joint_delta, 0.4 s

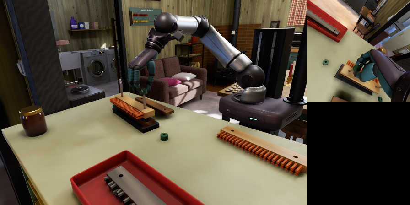R joints 75 50 96 95 -65 58 28, 568 -102 1100, 0 0 -100, 100 0 0, 17, tips 16 31 124, 22 64 125, 4 63 125, -12 59 122, -28 60 110. Torso joints 655. Base. Camera 916 449 1294, -54 -77 -35, -81 59 -4

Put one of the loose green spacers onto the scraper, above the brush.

R498509492512484490512485t501510497i499493498m500494498l500500500 B500500500
